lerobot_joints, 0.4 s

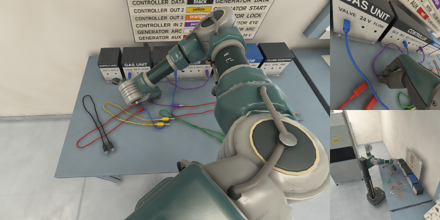R joints 81 43 -121 105 -132 88 -32, 478 -238 815, 1 0 -100, 34 -94 1, 0, tips 13 42 125, 24 45 124, 6 49 126, -10 43 56, -22 42 51. Torso joints 738. Base. Head -37 60. Camera 103 -44 1442, 39 -30 -87, -61 -79 0
{"j1.pos": 81.4, "j2.pos": 43.0, "j3.pos": -120.8, "j4.pos": 105.5, "j5.pos": -131.8, "j6.pos": 87.6, "j7.pos": -32.3, "grip.pos": 0, "thumb_x.pos": 13.0, "thumb_y.pos": 41.5, "thumb_z.pos": 124.9, "index_x.pos": 23.5, "index_y.pos": 44.8, "index_z.pos": 123.8, "middle_x.pos": 5.8, "middle_y.pos": 49.1, "middle_z.pos": 125.6, "ring_x.pos": -10.4, "ring_y.pos": 43.0, "ring_z.pos": 55.8, "little_x.pos": -22.1, "little_y.pos": 41.9, "little_z.pos": 51.0, "t1.pos": 737.6, "forward.pos": 0.0, "left.pos": 0.0, "turn_left.pos": 0.0, "pan.pos": -37.4, "tilt.pos": 60.3}

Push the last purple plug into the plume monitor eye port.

{"j1.pos": 80.8, "j2.pos": 38.1, "j3.pos": -118.8, "j4.pos": 95.2, "j5.pos": -129.0, "j6.pos": 84.7, "j7.pos": -37.7, "grip.pos": 0, "thumb_x.pos": 16.0, "thumb_y.pos": 55.7, "thumb_z.pos": 120.0, "index_x.pos": 21.9, "index_y.pos": 40.9, "index_z.pos": 122.2, "middle_x.pos": 5.4, "middle_y.pos": 43.3, "middle_z.pos": 122.6, "ring_x.pos": -10.6, "ring_y.pos": 43.2, "ring_z.pos": 55.6, "little_x.pos": -21.4, "little_y.pos": 41.3, "little_z.pos": 50.7, "t1.pos": 737.2, "forward.pos": 0.0, "left.pos": 0.0, "turn_left.pos": 0.0, "pan.pos": -37.3, "tilt.pos": 60.2}
